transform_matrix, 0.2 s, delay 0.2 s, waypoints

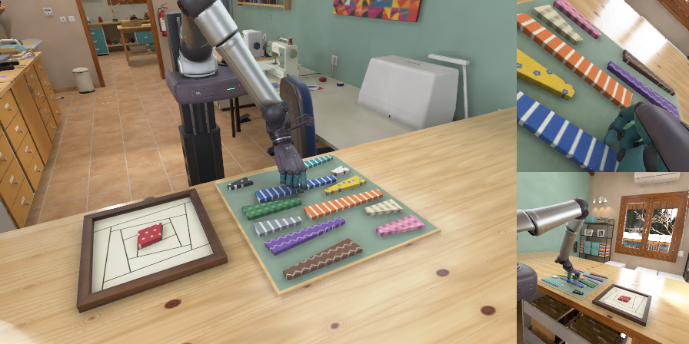R 554 140 15, 0 0 -100, 100 -4 0, 19, tips 17 23 107, 17 69 108, 6 44 65, -9 41 58, -21 40 53. Base. Camera 1229 -241 536, -80 32 -51, 38 92 -3
matrix: 0.040 0.999 -0.002 0.554 0.999 -0.040 0.001 0.140 0.001 -0.002 -1.000 0.015; gripper: 0.019; thumb: 0.017 0.023 0.107; index: 0.017 0.069 0.108; middle: 0.006 0.044 0.065; ring: -0.009 0.041 0.058; little: -0.021 0.040 0.053
base: 0.000 0.000 0.000

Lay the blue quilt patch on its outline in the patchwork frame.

matrix: 0.030 1.000 0.000 0.544 1.000 -0.030 0.002 0.087 0.002 0.000 -1.000 0.066; gripper: 0.004; thumb: 0.017 0.028 0.105; index: 0.018 0.063 0.106; middle: 0.006 0.045 0.063; ring: -0.010 0.041 0.057; little: -0.021 0.041 0.051
